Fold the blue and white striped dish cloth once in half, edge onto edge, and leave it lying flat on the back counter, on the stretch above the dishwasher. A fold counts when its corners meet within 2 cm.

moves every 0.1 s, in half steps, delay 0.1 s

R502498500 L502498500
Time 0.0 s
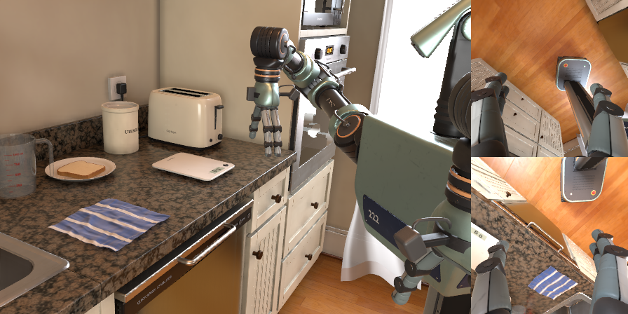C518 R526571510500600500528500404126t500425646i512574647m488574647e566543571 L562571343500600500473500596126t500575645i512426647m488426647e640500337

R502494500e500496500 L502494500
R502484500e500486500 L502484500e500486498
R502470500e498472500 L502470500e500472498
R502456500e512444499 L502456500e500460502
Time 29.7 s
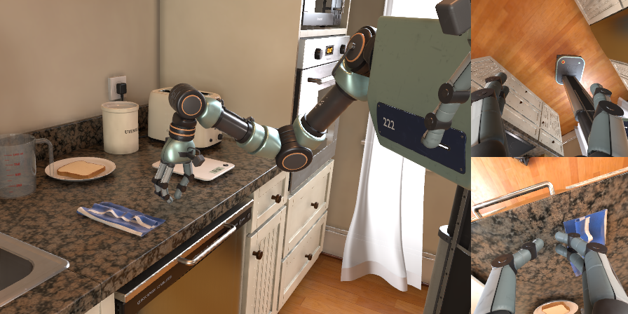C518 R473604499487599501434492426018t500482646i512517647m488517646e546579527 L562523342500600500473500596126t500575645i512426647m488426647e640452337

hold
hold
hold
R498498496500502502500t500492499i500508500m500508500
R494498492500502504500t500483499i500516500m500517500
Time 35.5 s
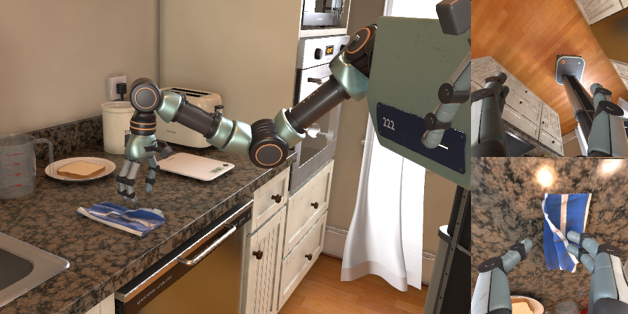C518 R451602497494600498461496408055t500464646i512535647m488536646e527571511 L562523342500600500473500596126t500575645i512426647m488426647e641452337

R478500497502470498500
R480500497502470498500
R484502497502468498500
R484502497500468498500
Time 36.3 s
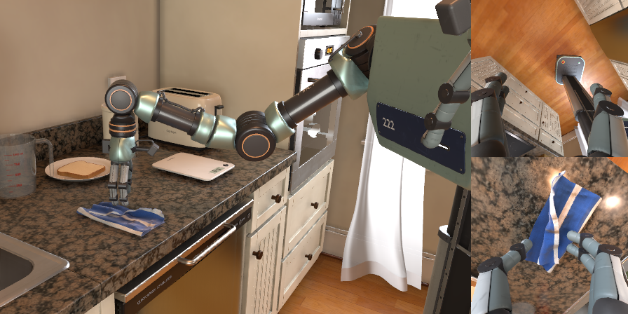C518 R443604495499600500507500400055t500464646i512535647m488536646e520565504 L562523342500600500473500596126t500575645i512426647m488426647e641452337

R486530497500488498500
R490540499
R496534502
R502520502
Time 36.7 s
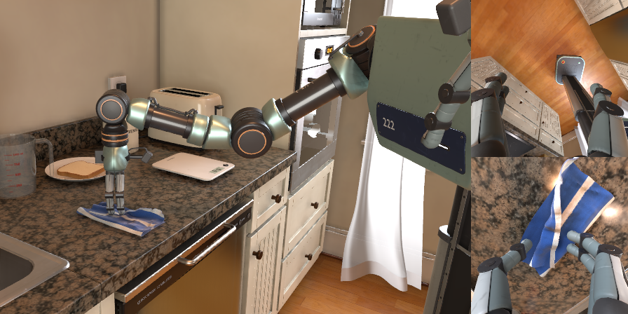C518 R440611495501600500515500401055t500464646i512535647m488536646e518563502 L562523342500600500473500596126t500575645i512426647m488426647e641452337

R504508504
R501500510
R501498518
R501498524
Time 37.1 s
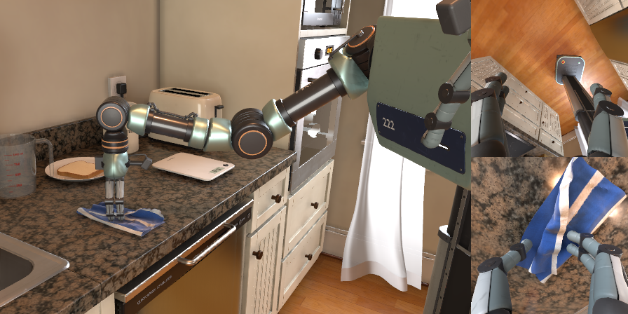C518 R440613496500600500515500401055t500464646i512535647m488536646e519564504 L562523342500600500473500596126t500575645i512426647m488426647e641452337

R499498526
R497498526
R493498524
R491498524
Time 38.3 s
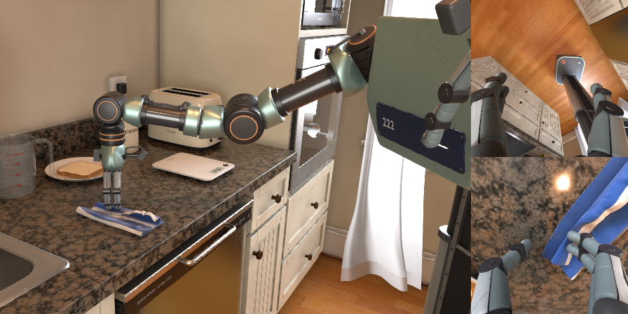C518 R434614509500600500514500401055t500464646i512536647m488536646e514556508 L562523343500600500473500596126t500575645i512426647m488426647e641452337

hold
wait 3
R502496498
hold
hold
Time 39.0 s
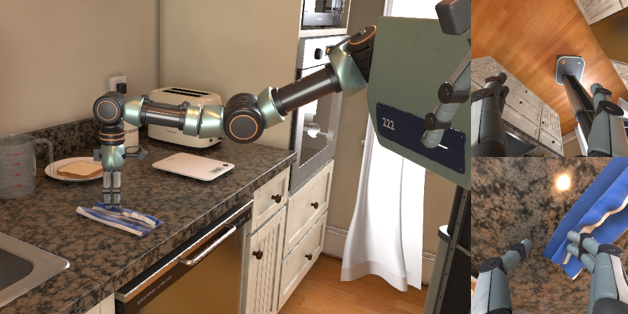C518 R434613509500600500514500401055t500464646i512536647m488536646e514556508 L562523342500600500473500596126t500575645i512426647m488426647e641452337

hold
R504490500t500502500i500499500m500499500
R506482498t500506499i500496500m500496500
R510474493500508500500t500502500i500499500m500499500
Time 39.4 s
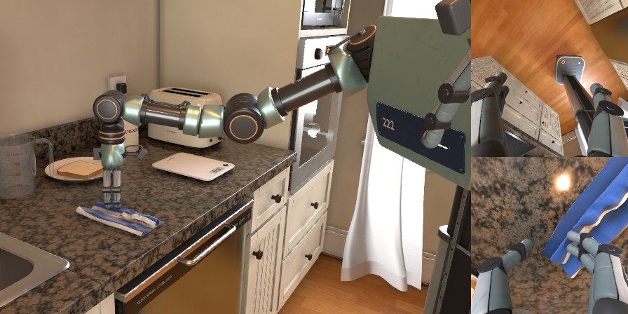C518 R435612509500600500515500401052t500466646i512534647m488535647e514556508 L562523342500600500473500596126t500575645i512426647m488426647e641452337

R513470487500518500500t500505499i500496499m500496499
R513474481500526500500t500499500i500499500m500499500
R513480477500532500500
R515484475500534500500
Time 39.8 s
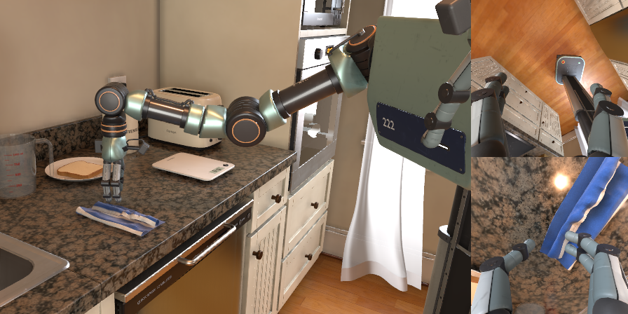C518 R437606505500600500496500400048t500467645i512532646m488533646e516559508 L562523343500600500473500596126t500575645i512426647m488426647e641452337

R515488477500534500500i500501500
R513494477500534500500
R511500479500534500500
R509506482500534500500
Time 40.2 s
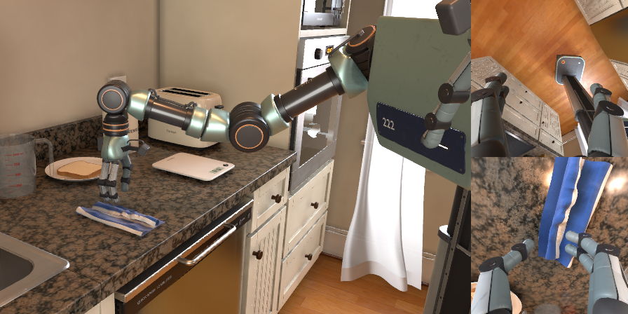C518 R439605500500600500471500404049t500467645i512533646m488533646e518562506 L562523342500600500473500596126t500575645i512426647m488426647e641452337

R507506488500530500500
R504506494500522500500
R504504498500514500500
R502502500
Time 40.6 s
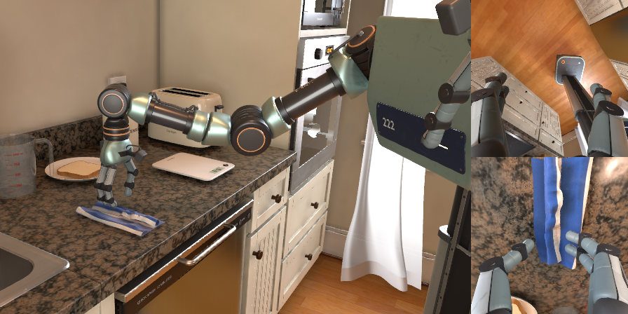C518 R440607498500600500455501411049t500466645i512533646m488533646e518563505 L562523342500600500473500596126t500575645i512426647m488426647e641452337

hold
R502498500
hold
Rt500495500i500504500m500504500
R502498500500496502500t500487500i500512500m500513500
R502498500498490502500t500479500i500520500m500521500
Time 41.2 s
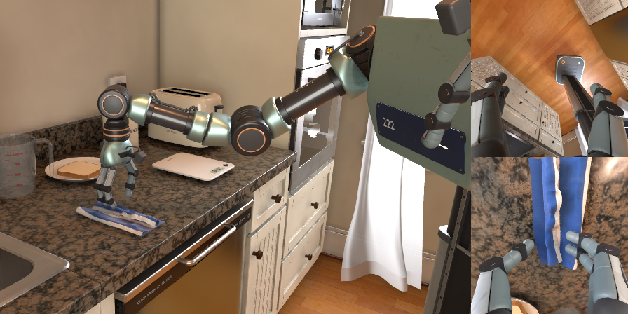C518 R440607498500600500455500411054t500464645i512535647m488535647e518563505 L562523342500600500473500596126t500575645i512426647m488426647e641452337

R504498500498480502500t500481500i500519500m500519500
R504498498498472504500
R502498496498468506500
R502498496498466506500m500502500
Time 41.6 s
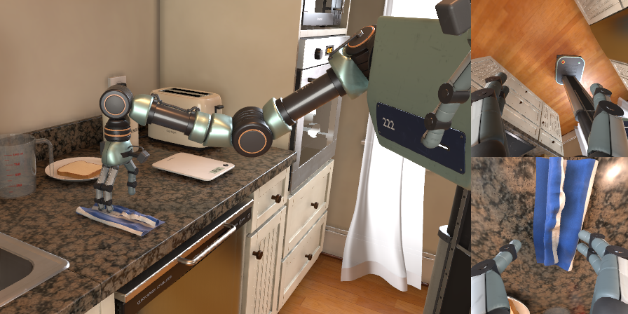C518 R440607498498600499470498405095t500443645i512555647m488555647e520564506 L562523342500600500473500596126t500575645i512426647m488426647e641452337

R502498494498466504500
R502500492498466504500m500501500
R503500490498466506500
R503500488498466506500
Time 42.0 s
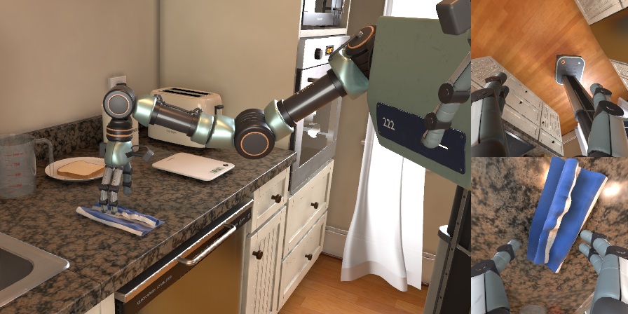C518 R440608496495600496495496400097t500443645i512556647m488556647e521566507 L562523342500600500473500596126t500575645i512426647m488426647e641452337

R503498490498466504500
R503498488498466504500
R503498488498466506500
R503500488498466506500
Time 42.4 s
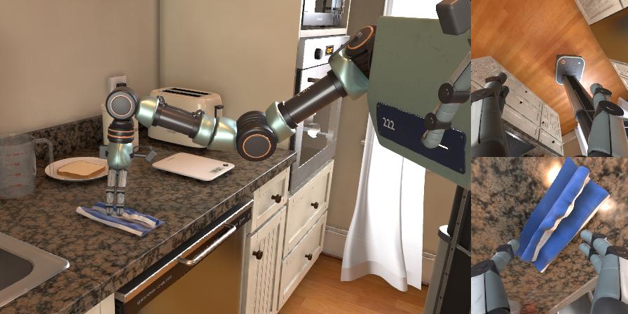C518 R440608493493599493520495402097t500443645i512556647m488556647e522567507 L562523342500600500473500596126t500575645i512426647m488426647e641452337

R503500488498466504500
R503500488498466504500
R503500488498466506500
R503500488498466506500
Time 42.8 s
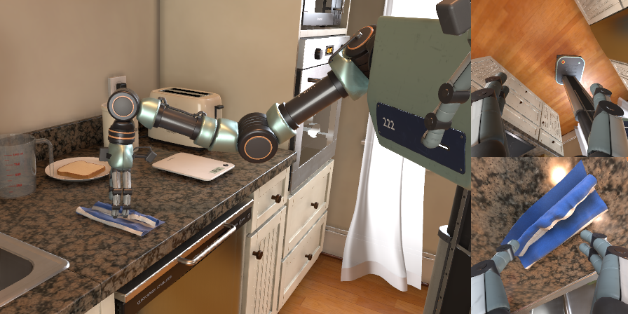C518 R440608491491599489545494411097t500443645i512556647m488556647e523568507 L562523342500600500473500596126t500575645i512426647m488426647e641452337

R503498490498466504500
R502498492498466504500
R502498492496466504500
R502498494496466504500
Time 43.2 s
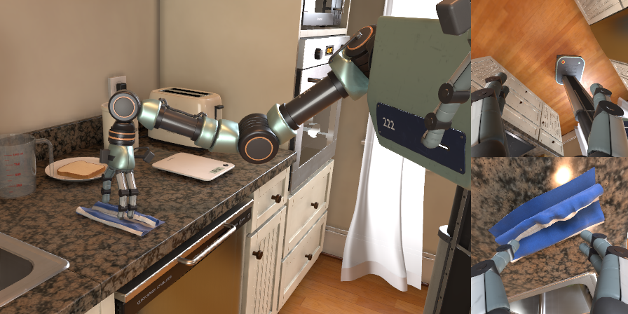C518 R440608488491599485567495426097t500443645i512556647m488556647e523568507 L562523342500600500473500596126t500575645i512426647m488426647e641452337

R502498496498466506500
R502498498498470506500
R502498500500480504500
R502498502500486502500
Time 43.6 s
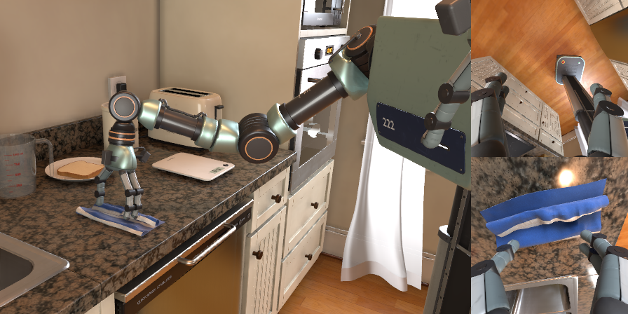C518 R441608487492598481582496443097t500443645i512556647m488556647e523568507 L562523342500600500473500596126t500575645i512426647m488426647e641452337

R502504500
R502508500
R502512500
R502512500
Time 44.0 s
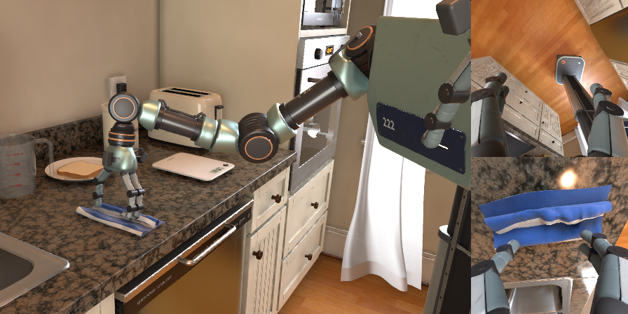C518 R440610487492598481585497447097t500443645i512556647m488556647e523568507 L562523342500600500473500596126t500575645i512426647m488426647e641452337

R502514500
R502514500
R502512502
R502510502
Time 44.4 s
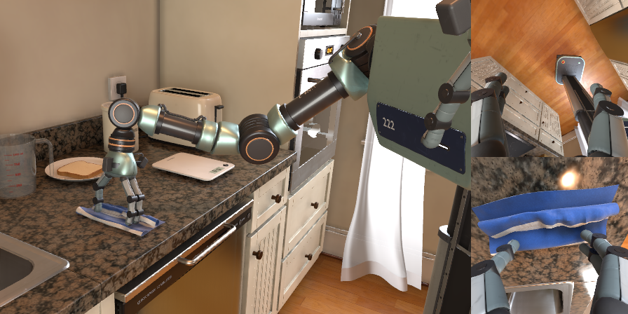C518 R440613487492598481585497447097t500443645i512556647m488556647e523568507 L562523342500600500473500596126t500575645i512426647m488426647e641452337

hold
hold
hold
R502500500
R502502500
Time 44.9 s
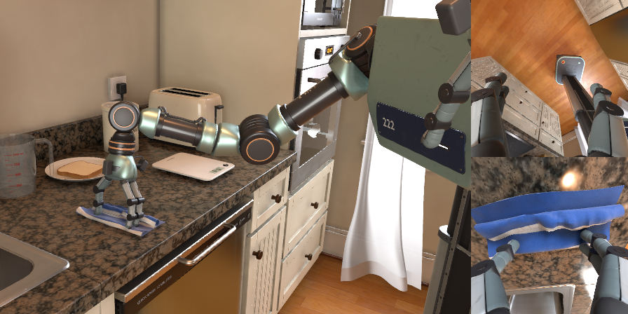C518 R440614487492598481584497447097t500443645i512556647m488556647e523569507 L562523342500600500473500596126t500575645i512426647m488426647e641452337

R502502500
hold
hold
R502498500
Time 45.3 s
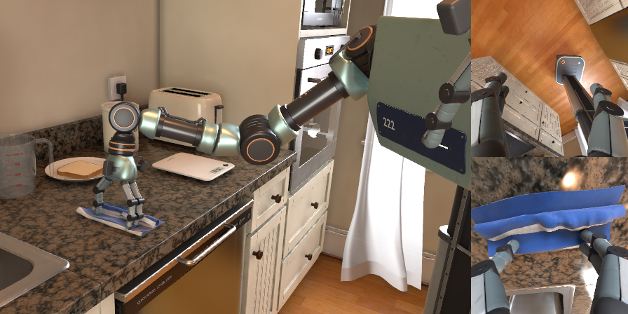C518 R440615487492598481584497447097t500442645i512556647m488556647e524569507 L562523342500600500473500596126t500575645i512426647m488426647e641452337

R502496502
R504496504
R506496508
R509496514
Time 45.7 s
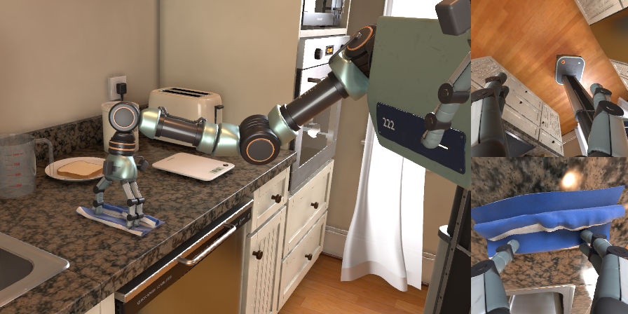C518 R441614488492598481585497447097t500442645i512556647m488556647e524569508 L562523342500600500473500596126t500575645i512426647m488426647e641452337

R513496519
R513498521
R511498521
R509498516
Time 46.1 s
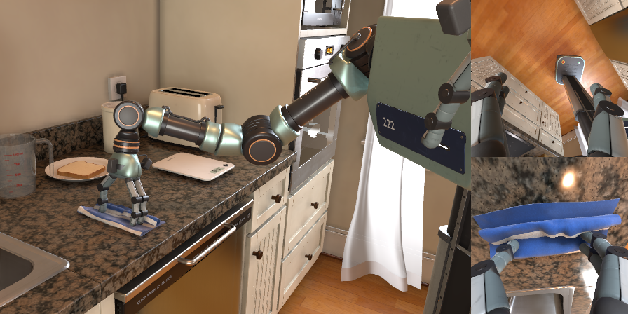C518 R443614491492598481584497447097t500442645i512556647m488556647e526570511 L562523342500600500473500596126t500575645i512426647m488426647e641452337

R507498510
hold
hold
hold
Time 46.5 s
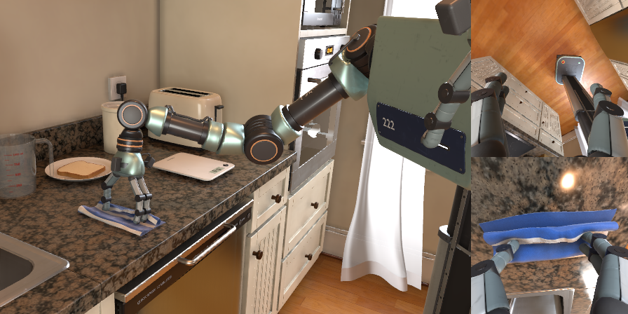C518 R444614493492598481584497447097t500442645i512556647m488556647e526570513 L562523342500600500473500596126t500575645i512426647m488426647e641452337

R502498502
R504498504
R506498506
R507496510
R511496517
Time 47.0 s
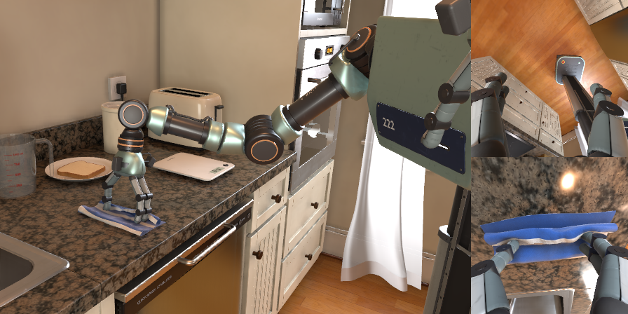C518 R444614495492598481585497447097t500442645i512556647m488556647e527570514 L562523342500600500473500596126t500575645i512426647m488426647e641452337

R513498521
R513498521
R511498519
R507498512
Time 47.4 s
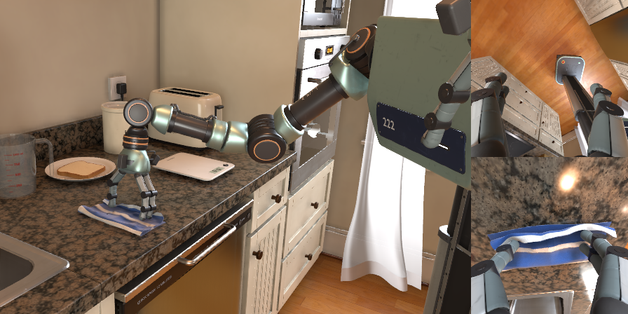C518 R447614499492598481584497447097t500442645i512556647m488556647e529571518 L562523343500600500473500596126t500575645i512426647m488426647e641452337

R504498506
hold
hold
hold
R504498504t500499500i500502500m500501500
